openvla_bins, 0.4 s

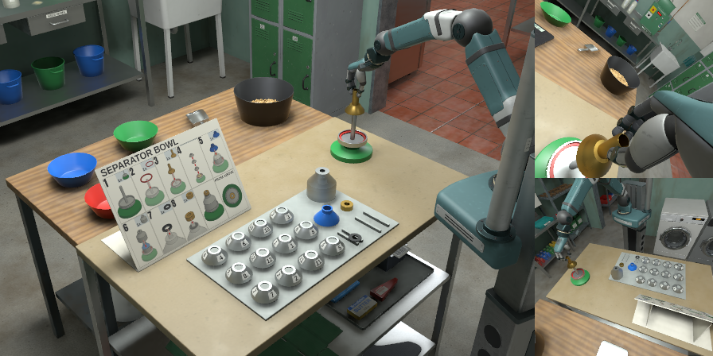R 299 -290 2096, 1 83 55, -49 -47 73, 14, tips 15 32 124, 24 61 125, 6 62 125. Base. Camera 1158, 0 -83 -55

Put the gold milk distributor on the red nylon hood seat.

128 163 152 128 128 128 1 128 128 128 128 128 128 128 128 128 128 128 128
